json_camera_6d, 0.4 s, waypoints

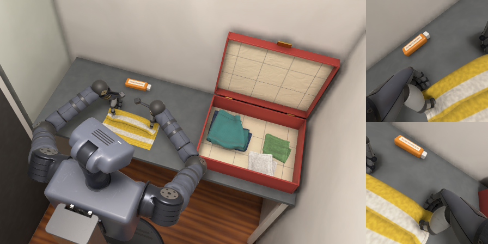R -149 7 1735, -27 70 66, 31 -59 75, 31, tips 15 22 124, 21 68 125, 4 68 125, -13 71 122, -28 73 109. L -343 -61 1765, -5 79 62, -30 58 -76, 32, tips 16 -21 124, 21 -68 125, 4 -69 125, -12 -71 121, -28 -73 109. Base. Camera 1484, 7 -55 -83
{"right": {"position": [-0.149, 0.007, 1.735], "rotation": [-0.912, -0.406, 0.056, 0.307, -0.587, 0.749], "gripper": 0.031, "thumb": [0.015, 0.022, 0.124], "index": [0.021, 0.068, 0.125], "middle": [0.004, 0.068, 0.125], "ring": [-0.013, 0.071, 0.122], "little": [-0.028, 0.073, 0.109]}, "left": {"position": [-0.343, -0.061, 1.765], "rotation": [0.952, 0.223, -0.209, -0.301, 0.578, -0.759], "gripper": 0.032, "thumb": [0.016, -0.021, 0.124], "index": [0.021, -0.068, 0.125], "middle": [0.004, -0.069, 0.125], "ring": [-0.012, -0.071, 0.121], "little": [-0.028, -0.073, 0.109]}, "base": [0.000, 0.000, 0.000]}

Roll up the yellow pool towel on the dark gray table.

{"right": {"position": [-0.151, 0.012, 1.734], "rotation": [-0.910, -0.411, 0.057, 0.297, -0.548, 0.782], "gripper": 0.022, "thumb": [0.015, 0.029, 0.124], "index": [0.021, 0.065, 0.125], "middle": [0.004, 0.065, 0.125], "ring": [-0.013, 0.064, 0.122], "little": [-0.028, 0.066, 0.109]}, "left": {"position": [-0.344, -0.056, 1.764], "rotation": [0.953, 0.222, -0.207, -0.296, 0.531, -0.794], "gripper": 0.023, "thumb": [0.015, -0.028, 0.124], "index": [0.021, -0.065, 0.125], "middle": [0.004, -0.066, 0.125], "ring": [-0.012, -0.064, 0.121], "little": [-0.028, -0.067, 0.109]}, "base": [0.000, 0.000, 0.000]}
